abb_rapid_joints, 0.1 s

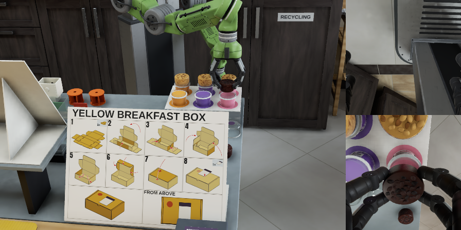R joints -15 -5 63 55 120 142 91, 525 -99 923, 7 -7 -100, 68 73 0, 34, tips 19 -25 146, 18 25 146, -18 26 146, -18 -26 146. L joints -8 -37 -4 100 157 87 -108, 77 189 598, -25 0 -97, 0 -100 0, 126, tips 18 74 147, 18 -74 147, -18 -74 147, -18 74 147. Torso joints 729. Base. Camera 1596 -1004 1604, -73 47 -50, 56 83 -5
T_ROB_R: MoveAbsJ [-15.0,-5.0,62.7,55.1,119.6,142.1,90.9], vmax, fine, tool0;
T_ROB_R: g_MoveTo 34.4;
T_ROB_R: Set_thumb [18.7,-25.2,146.1];
T_ROB_R: Set_index [18.4,25.3,146.1];
T_ROB_R: Set_middle [-18.4,25.7,146.0];
T_ROB_R: Set_ring [-18.4,-25.8,146.3];
T_ROB_L: MoveAbsJ [-8.0,-36.9,-3.8,99.6,156.6,87.3,-108.1], vmax, fine, tool0;
T_ROB_L: g_MoveTo 126.1;
T_ROB_L: Set_thumb [18.4,74.0,146.6];
T_ROB_L: Set_index [18.4,-74.1,146.5];
T_ROB_L: Set_middle [-18.4,-74.1,146.5];
T_ROB_L: Set_ring [-18.4,74.1,146.5];
Set_torso [729.3];
Set_base [0.0,0.0,0.0];

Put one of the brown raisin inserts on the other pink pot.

T_ROB_R: MoveAbsJ [-14.7,-4.1,61.6,54.7,120.3,141.6,91.2], vmax, fine, tool0;
T_ROB_R: g_MoveTo 19.0;
T_ROB_R: Set_thumb [18.0,-18.7,144.9];
T_ROB_R: Set_index [19.4,16.1,144.0];
T_ROB_R: Set_middle [-17.4,16.4,143.9];
T_ROB_R: Set_ring [-17.4,-15.4,144.1];
T_ROB_L: MoveAbsJ [-8.1,-36.9,-3.8,99.6,156.6,87.3,-108.0], vmax, fine, tool0;
